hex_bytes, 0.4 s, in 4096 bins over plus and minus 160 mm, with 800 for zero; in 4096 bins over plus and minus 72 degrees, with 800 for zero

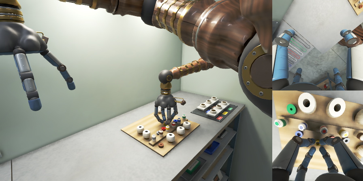R 162 459 803, 1 100 0, -99 1 -12, 26, tips 0 -24 178, 22 0 177, 0 22 177, -22 0 177. L -302 110 377, 0 100 0, 76 0 65, 195, tips 0 110 179, 110 0 179, 0 -110 179, -110 0 179. Base. Camera 501, -2 30 95, 100 5 0

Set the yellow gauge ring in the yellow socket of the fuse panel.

8057FE89D800800800D4F800800800800800800800800800800800800800800800800800800000800800800800800800800800800800800800800800800
